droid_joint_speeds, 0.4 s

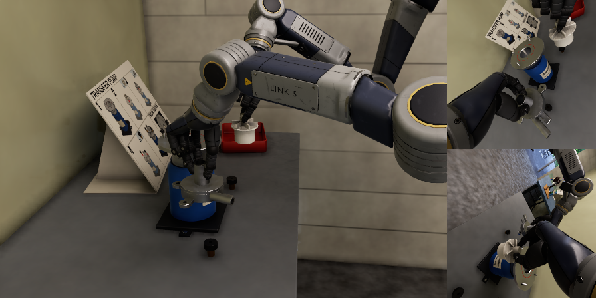R joints -24 30 20 96 29 -105 -86, 481 -33 241, 34 4 -94, -13 99 0, 6, tips 16 30 124, 17 57 126, 7 45 63, -10 42 56, -22 42 51. L joints 47 58 -80 83 68 -59 -20, 550 145 193, 0 0 -100, -67 74 0, 19, tips 16 -28 124, 24 -62 125, 6 -62 125, -10 -43 55, -22 -42 50. Torso joints 628. Base. Camera 420 915 538, 11 -92 -37, -99 -10 -2

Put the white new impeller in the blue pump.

[0.09, 0.69, -0.04, -0.55, -0.18, -0.09, 0.07, 1.00, 0.000, 0.000, 0.000, 0.000, 0.000, 0.000, 0.000, 0.000, 0.000, 0.000, 0.000, 0.000, 0.000, 0.000, 0.000, 0.00, 0.00, 0.00, 0.00, 0.00, 0.00, 0.00, 0.95, 0.000, 0.002, 0.000, 0.000, 0.000, 0.000, 0.000, 0.000, 0.000, 0.000, 0.000, 0.000, 0.000, 0.000, 0.000, 0.000, 0.000, 0.000, 0.000]
